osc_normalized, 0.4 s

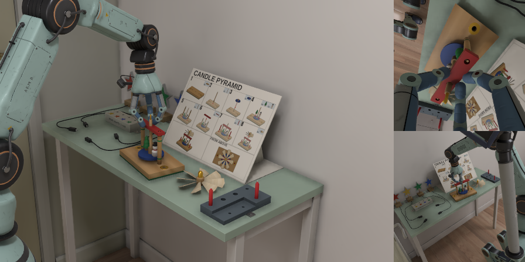R 492 67 132, -1 -14 -99, 99 -14 1, 18, tips 0 -25 146, 10 9 144, -10 8 143. Base. Camera -440 -1146 724, 63 68 -38, 74 -67 2

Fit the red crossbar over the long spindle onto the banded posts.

[-0.001, -0.001, -0.004, -0.003, 0.003, -0.010, 0.65, 0.000, -0.099, 0.028, 0.044, 0.064, 0.021, -0.029, 0.054, 0.015, 0.000, 0.000, 0.000]
